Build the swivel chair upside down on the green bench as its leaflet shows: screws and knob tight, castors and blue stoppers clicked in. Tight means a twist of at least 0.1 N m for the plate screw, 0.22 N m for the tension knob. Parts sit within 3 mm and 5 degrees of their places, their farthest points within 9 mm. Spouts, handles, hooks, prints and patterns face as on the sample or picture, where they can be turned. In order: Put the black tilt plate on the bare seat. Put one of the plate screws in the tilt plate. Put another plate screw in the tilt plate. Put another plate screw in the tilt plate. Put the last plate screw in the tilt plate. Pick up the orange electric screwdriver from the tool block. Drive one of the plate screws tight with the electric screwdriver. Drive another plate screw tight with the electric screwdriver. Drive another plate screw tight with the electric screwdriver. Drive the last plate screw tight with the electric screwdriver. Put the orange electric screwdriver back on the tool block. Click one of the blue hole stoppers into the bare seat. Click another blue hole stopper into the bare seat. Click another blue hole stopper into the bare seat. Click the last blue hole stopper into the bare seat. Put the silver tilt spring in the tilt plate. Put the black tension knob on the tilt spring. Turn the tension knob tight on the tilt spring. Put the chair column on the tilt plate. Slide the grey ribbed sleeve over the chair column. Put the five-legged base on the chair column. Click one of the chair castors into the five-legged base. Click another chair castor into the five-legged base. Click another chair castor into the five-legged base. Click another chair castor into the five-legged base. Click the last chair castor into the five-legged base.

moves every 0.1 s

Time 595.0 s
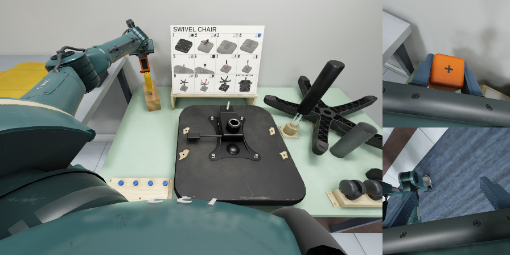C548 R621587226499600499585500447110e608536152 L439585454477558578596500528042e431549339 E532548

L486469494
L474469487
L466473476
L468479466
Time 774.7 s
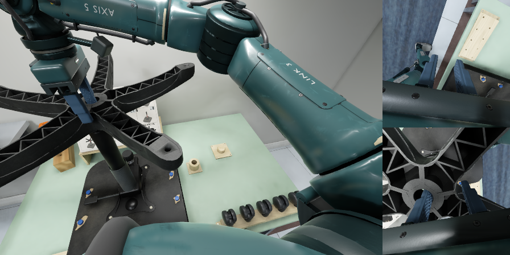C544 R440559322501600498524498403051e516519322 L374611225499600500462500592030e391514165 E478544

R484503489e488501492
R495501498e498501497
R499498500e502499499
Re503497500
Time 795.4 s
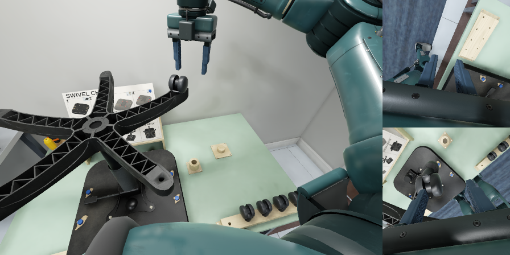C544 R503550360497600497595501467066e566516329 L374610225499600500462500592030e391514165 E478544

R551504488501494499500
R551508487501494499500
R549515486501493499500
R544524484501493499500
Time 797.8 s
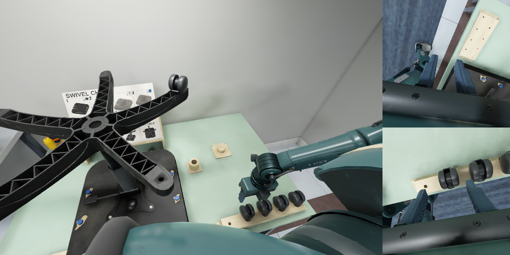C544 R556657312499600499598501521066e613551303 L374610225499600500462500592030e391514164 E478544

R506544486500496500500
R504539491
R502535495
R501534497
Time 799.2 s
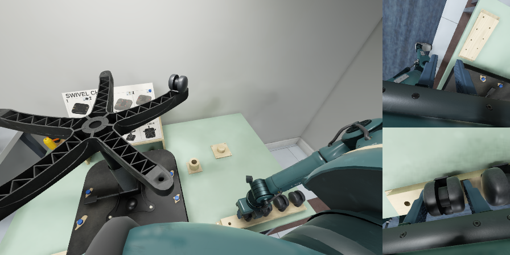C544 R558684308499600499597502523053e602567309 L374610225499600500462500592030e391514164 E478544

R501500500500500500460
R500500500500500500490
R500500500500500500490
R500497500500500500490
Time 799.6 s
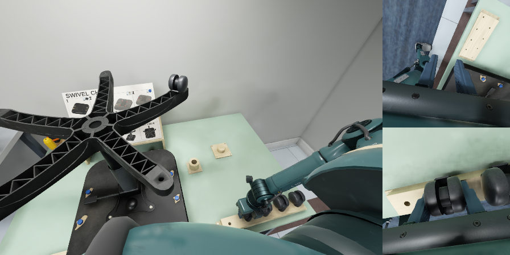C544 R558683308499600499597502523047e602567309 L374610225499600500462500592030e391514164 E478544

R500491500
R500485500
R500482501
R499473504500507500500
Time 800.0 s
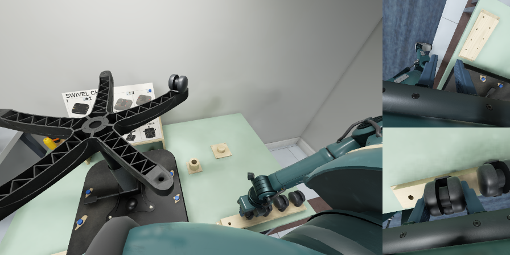C544 R558677309499600499598502522047e605563308 L374610225499600500462500592030e391514164 E478544

R498461508500519500500e516475493
R495451511500529500500
R493447512500534500500
R490447513500535500500
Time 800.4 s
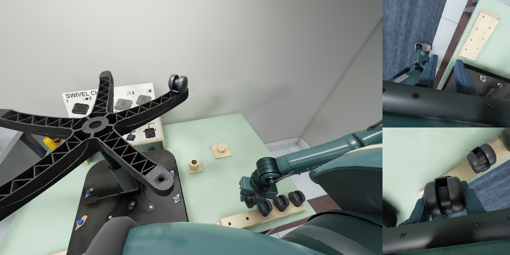C544 R556655313499600500598501478047e612553303 L374610225499600500462500592030e391514164 E478544

R487448514500535500500
R484449515500535500500
R483448515500535500500
R482449515499534500500
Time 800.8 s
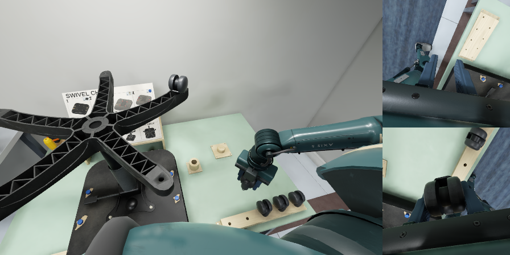C544 R549633320499600500574501432047e616547300 L374610225499600500462500592030e391514164 E478544

R482450515500534500500
R481449513500535500500
R482449510500535500500
R482448507500535500500e493489512
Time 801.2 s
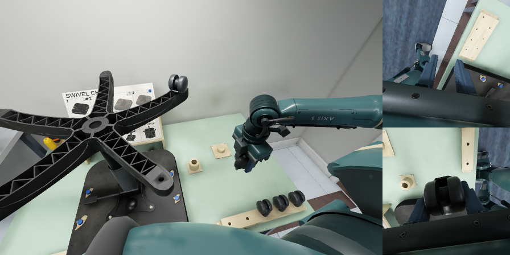C544 R541610325499600500530500405047e614544303 L374610225499600500462500592030e391514164 E478544

R482448502500535500500
R482447499500535500500
R481448495500535500500
R481448494500535500500
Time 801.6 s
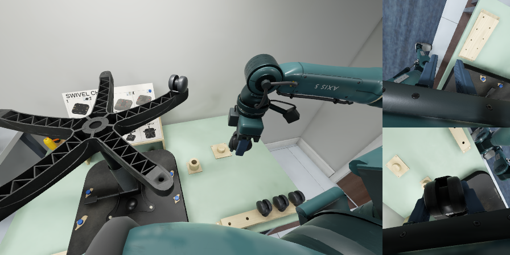C544 R534587324499600500479500402047e609539309 L374610225499600500462500592030e391514164 E478544

R482448493499535500500e482481517
R482448493499536500500
R481449492500536500500
R478454488500536500500
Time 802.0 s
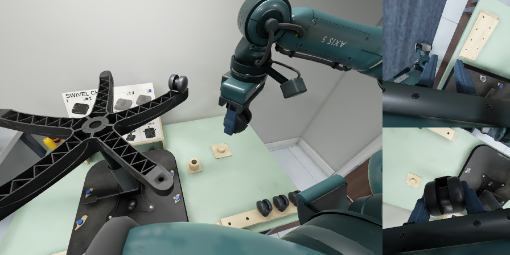C544 R526565320500600500432500427047e600530316 L374610225499600500462500592030e391514164 E478544

R474461482499537500500
R470470475499537500500e468471514
R465481467499537500500e465469512
R463490462498537500500e461471510
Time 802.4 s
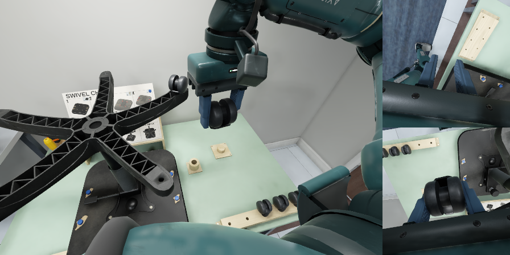C544 R512554308500600499404500473047e586518323 L374610225499600500462500592030e391514165 E478544

R462495460497536500500e458472507
R461496460498535501500e456471503
R460497459498535501500e454469498
R463500463498529500500
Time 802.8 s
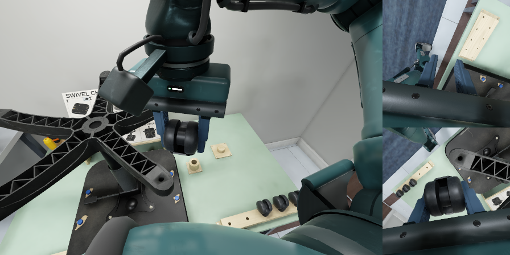C544 R495552291500600496403501524047e567505324 L374610225499600500462500592030e391514164 E478544

R468505469498520500500
R475507477499511501500
R481508484
R488506490
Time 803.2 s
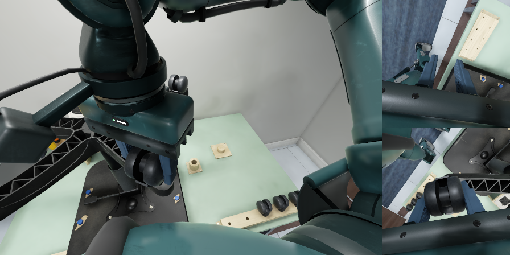C544 R486555281499600495407501537047e552498323 L374610225499600500462500592030e391514165 E478544

R494503496
hold
hold
hold
R502506503
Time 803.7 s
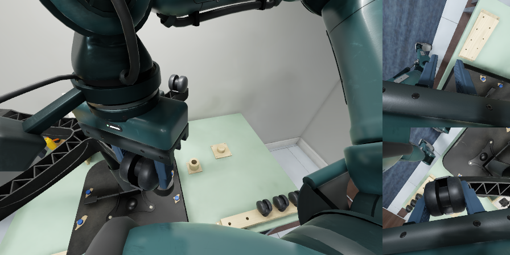C544 R485555281499600495407501537047e550498323 L374610225499600500462500592030e391514164 E478544

R503511506500500501500
R502513506
R501512504
R500510501
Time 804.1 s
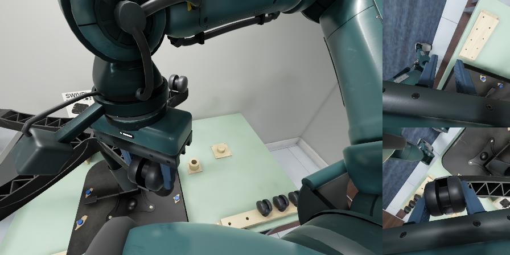C544 R486561283498600495407500537047e551501324 L374610225499600500462500592030e391514164 E478544

R500508500
R500508500
R500507500
R500504500
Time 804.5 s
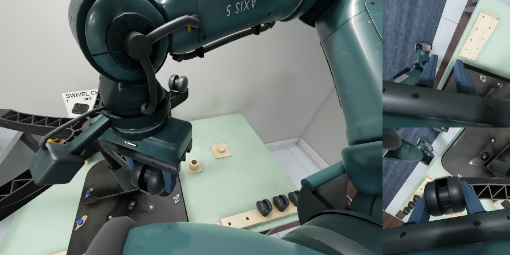C544 R486564283498600495407500537047e551503325 L374610225499600500462500592030e391514164 E478544

hold
hold
R501505500
R501510499
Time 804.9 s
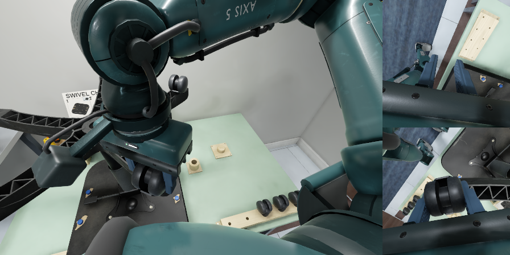C544 R486565283498600495407500537047e551503325 L374610225499600500462500592030e391514164 E478544

R501512499
R501512499
R501512499499500500500
R501512500
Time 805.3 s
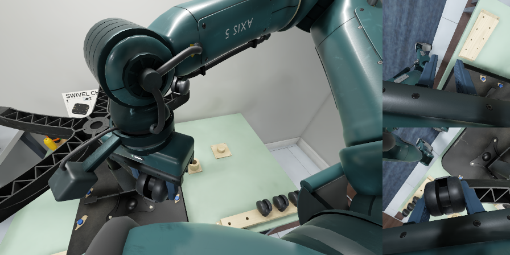C544 R486570283498600495407500537047e550505326 L374610225499600500462499592030e391514165 E478544

R499511501
hold
hold
hold
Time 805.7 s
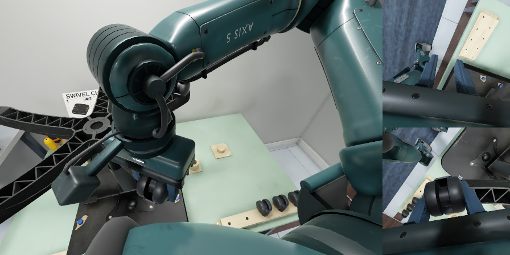C544 R486570282497600496407499537047e550505327 L374610225499600500462499592030e390514165 E478544

R498502503
R498496504
R501492508499497498500
R507491513500494498500
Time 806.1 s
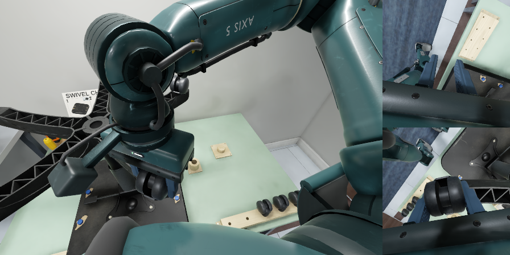C544 R486568284498600495407500536047e551505326 L374610225499600500462500592030e391514164 E478544

R516494523500489499500
R523499533500484500500
R525499539501481500500
R522499540501481500500
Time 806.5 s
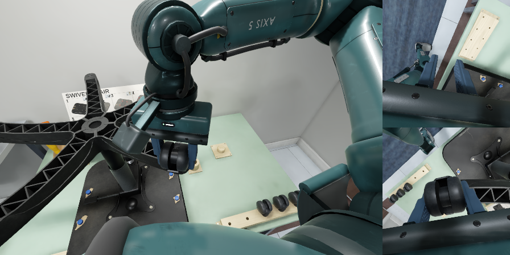C544 R495567296499600494401500514047e565511328 L374610225499600500462500592030e391514164 E478544

R518499541501482500500
R516499543501481500500
R512499544501481500500
R509499545501481500500
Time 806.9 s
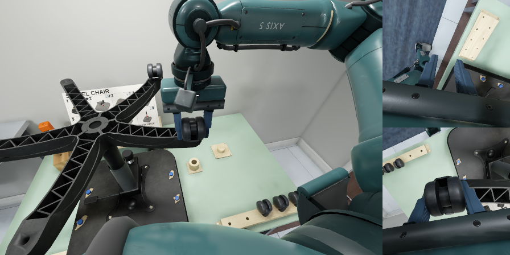C544 R502567315501600494401500485047e576519327 L374610225499600500462500592030e391514164 E478544

R506499546501481500500e505507500
R503499546501481500500e501504501
R499498546501481500500e494503503
R495498546501481500500e487503505
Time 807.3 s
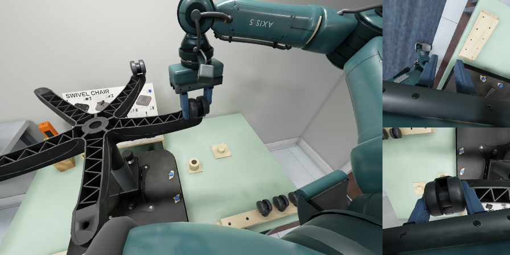C544 R503567335502600495410499457047e577522328 L374610225499600500462500592030e391514164 E478544

R492499546501481500500e483503506
R489499545501481500500e479501506
R486499543501481501500
R484498540501483501500
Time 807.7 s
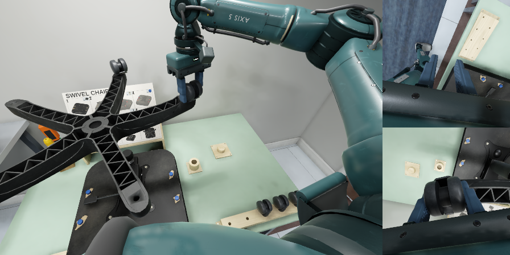C544 R499567354503600495425499434047e568523331 L374610225499600500462500592030e391514164 E478544

R486498530501487500500
R490498520501491500500
R494499510
hold
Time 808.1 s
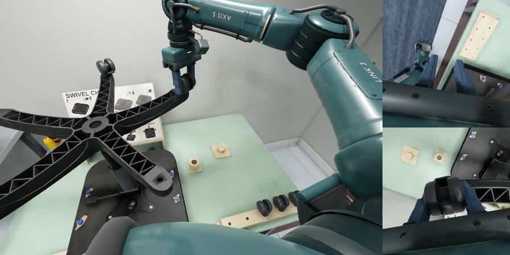C544 R495567363503600496436499423047e560523332 L374610225499600500462500592030e391514164 E478544

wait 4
R499499500
hold
R499499500501501501500
hold
hold
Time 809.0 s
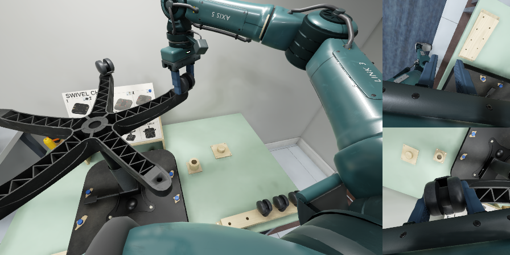C544 R495567363503600496436499423047e560523332 L374610225499600500462500592030e391514164 E478544

R500499501501500500519
hold
R500500500
hold
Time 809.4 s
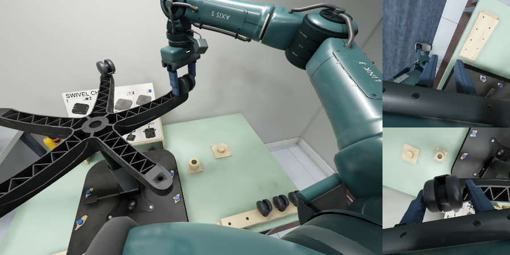C544 R495567363503600497436500423066e560523332 L374610225499600500462500592030e391514164 E478544

R500499500
R500493500
R500484500
R500472499
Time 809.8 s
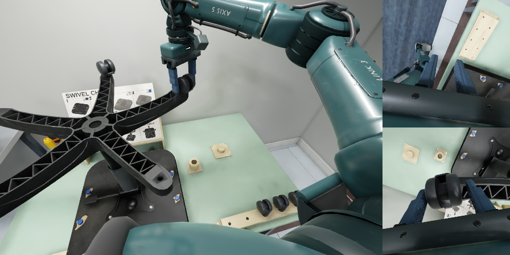C544 R495563363503600497436500423066e559521332 L374610225499600500462500592030e391514164 E478544

R502464499500499501500
R516467495500492501500e513479492
R532477491500485501500e531483490
R545491489500481501500
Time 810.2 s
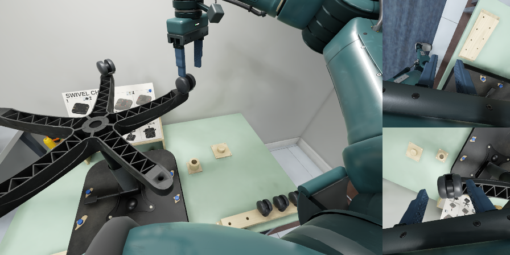C544 R502550361502600498445500416066e566514329 L374610225499600500462500592030e391514164 E478544

R550502487500478502500
R550510485501475502500
R548516484501474501500
R544524484500474500500
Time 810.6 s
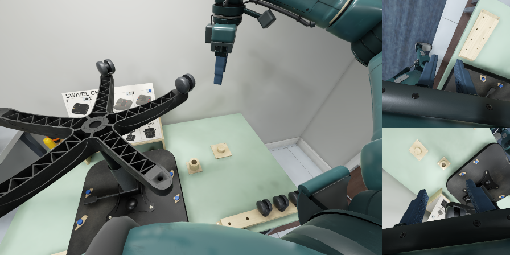C544 R523554355500600500478500402066e588520322 L374610225499600500462500592030e391514164 E478544

R540531484499474500500
R533538484499475500500
R528542484500476500500
R525545484500476500500
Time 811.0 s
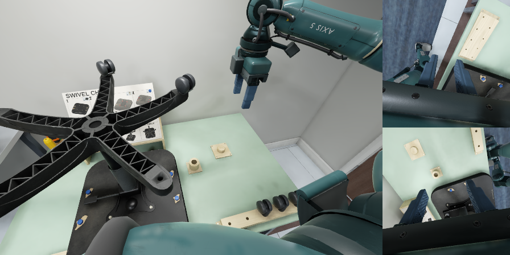C544 R538569348499600500516500401066e604530313 L374610225499600500462500592030e391514164 E478544

R524546484500476500500
R524546484500477500500
R524545484499477500500
R523545484499476500500
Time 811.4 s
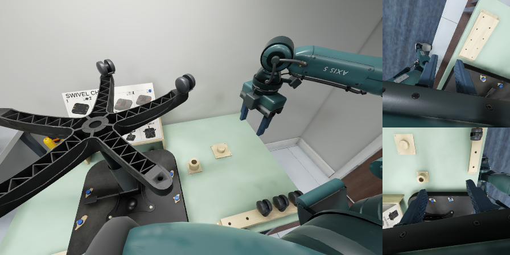C544 R549589341499600500549500413066e614537303 L374610225499600500462500592030e391514164 E478544

R523546484500476500500
R522546484500476500500
R520547484500476500500
R519547483500477500500
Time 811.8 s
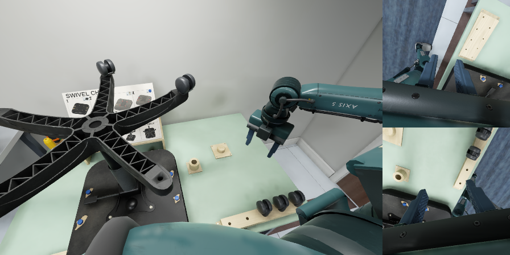C544 R558610334499600500577501436066e620541293 L374610225499600500462500592030e391514164 E478544

R518547483500477500500
R517548483500476500500
R517549483500476500500
R517548483500477500500
